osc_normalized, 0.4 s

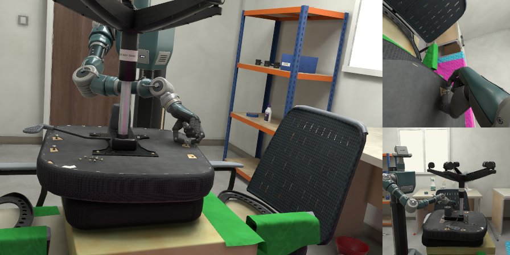R 374 410 822, 50 22 -84, -24 96 11, 10, tips 17 29 106, 18 65 108, 7 43 74, -10 40 66, -21 38 59. Camera 1526 888 1144, -91 -37 -21, -40 91 11

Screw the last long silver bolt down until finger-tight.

[0.005, -0.005, -0.021, -0.022, 0.362, -0.228, 0.80, 0.000, 0.000, 0.000, 0.000, 0.000, 0.000, 0.000, 0.000, 0.000, 0.000, 0.000, 0.000, 0.000, 0.000, 0.000]
